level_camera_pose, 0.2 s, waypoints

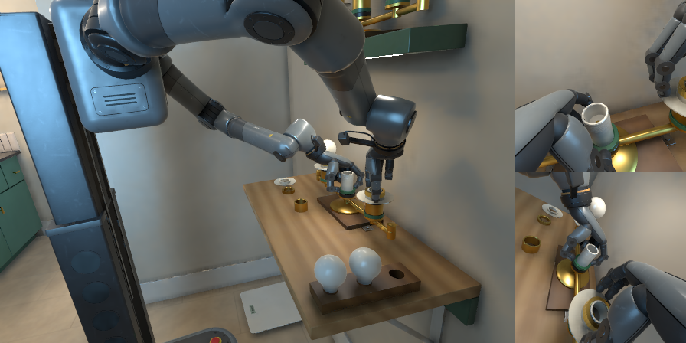R 263 296 651, 0 100 0, 31 0 95, 64, tips 16 7 123, 27 87 124, 6 87 125, -13 40 66. L 234 356 787, 11 92 -38, -94 -3 -35, 26, tips 19 -18 107, 27 -76 109, 6 -45 65, -13 -42 58. Base. Camera 421, -3 33 94, 100 9 0
R566574413500600500531500595064t500500500i500500500m500500500r500500500 L559589447511592462406497465026t500500500i500500500m500500500r500500500 B500500500

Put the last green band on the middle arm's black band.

Ri500501500 L558584447511592462406497465027t500502500i500499500m500501501
